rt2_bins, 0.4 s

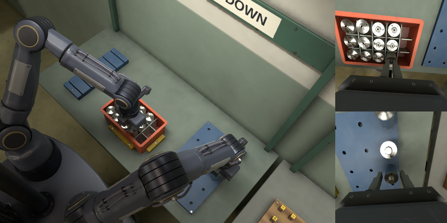R 478 -364 62, -1 0 -100, 0 -100 0, 50. L 374 -34 119, 0 1 -100, 0 -100 -1, 9. Base. Camera 79 -458 1138, 37 32 -87, 69 -72 3

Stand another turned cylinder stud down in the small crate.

0 128 129 127 128 128 128 139 128 128 109 128 128 128 255 128 128 128
